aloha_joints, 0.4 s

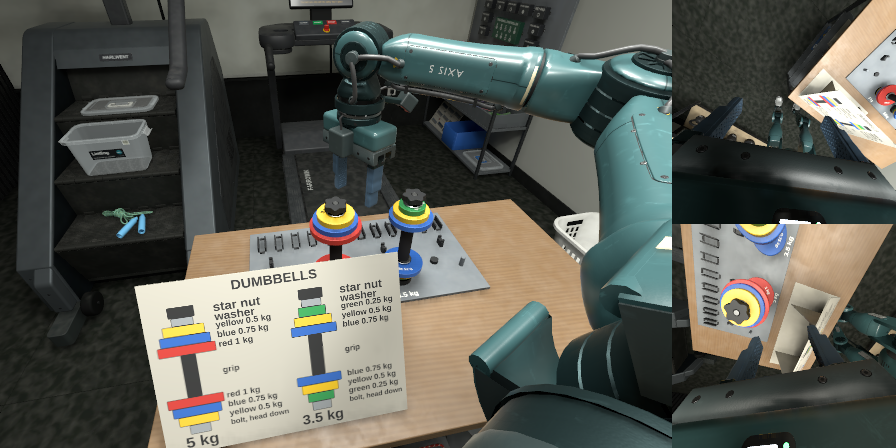R joints 109 64 -102 98 -81 94 118, 457 -354 355, 0 0 -100, -100 -8 0, 64. L joints 125 23 -115 63 123 -97 34, 547 180 496, 0 0 -100, 0 -100 0, 110. Torso joints 498. Base. Head -36 39. Camera 99 -51 657, 63 -46 -63, -59 -81 0
[2.189, 0.401, -2.003, 1.091, 2.142, -1.697, 0.601, 1.00, 1.899, 1.123, -1.774, 1.704, -1.417, 1.642, 2.059, 0.58, 0.498, 0.000, 0.000, 0.000, -0.633, 0.677]

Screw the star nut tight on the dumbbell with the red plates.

done
